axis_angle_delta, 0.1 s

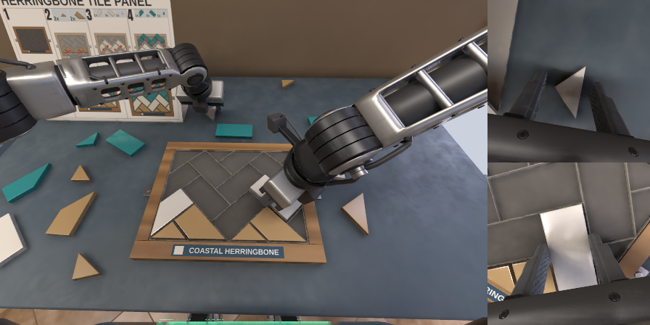R 318 -63 38, 22 22 -95, 70 -72 0, 47. L 607 101 22, 50 -3 -87, -7 -100 -1, 51. Base. Head 0 53. Camera 114 0 404, 61 0 -80, 0 -100 0

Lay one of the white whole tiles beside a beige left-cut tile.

right gripper: 6.2
left position: 0.0 0.0 0.0; gripper: 2.1
base: 0.0 0.0 0.0
